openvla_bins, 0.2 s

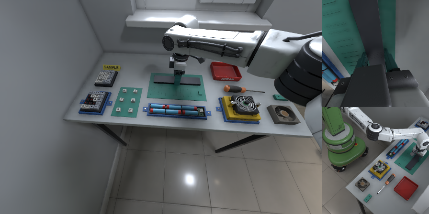R 85 -148 566, 0 52 85, 7 -85 52, 48. Base. Camera 422, 0 -52 -85

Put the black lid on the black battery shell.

128 125 124 128 128 128 115 128 128 128
